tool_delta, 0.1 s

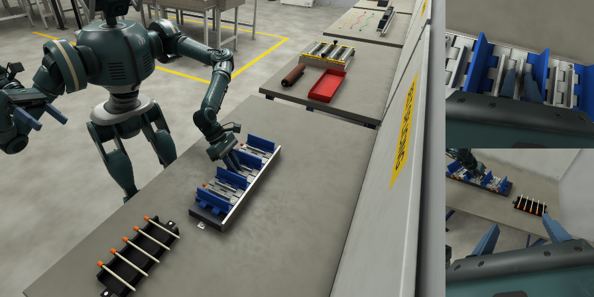R -472 417 630, 79 50 -36, -17 -39 -91, 83. L 56 638 685, 52 79 -33, -53 -1 -85, 18. Base. Camera 707, 1 62 78, 100 -1 0

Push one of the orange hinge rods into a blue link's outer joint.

R495513548500493509464 L514499472500500500500 B500500500
